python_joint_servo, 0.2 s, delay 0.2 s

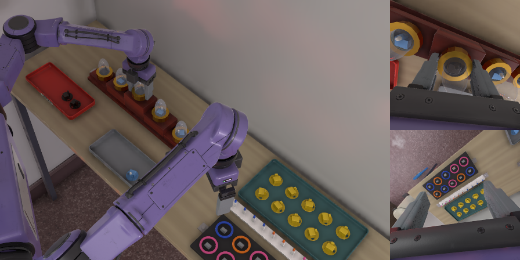R joints 152 22 42 67 10 -126 70, 520 -212 415, 0 0 -100, 0 100 0, 94. L joints 93 67 87 96 -53 -110 -79, 518 367 101, 0 0 -100, 61 -79 0, 55. Torso joints 734. Base. Camera 260 -685 1323, 24 55 -80, 94 -35 5
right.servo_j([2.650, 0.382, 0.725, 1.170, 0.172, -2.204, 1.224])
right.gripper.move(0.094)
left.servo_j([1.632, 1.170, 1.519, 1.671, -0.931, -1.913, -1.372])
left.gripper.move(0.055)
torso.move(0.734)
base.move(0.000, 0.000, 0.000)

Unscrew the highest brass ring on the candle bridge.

right.servo_j([2.651, 0.383, 0.725, 1.172, 0.171, -2.204, 1.224])
left.servo_j([1.733, 1.165, 1.402, 1.670, -0.911, -1.875, -0.369])
left.gripper.move(0.045)
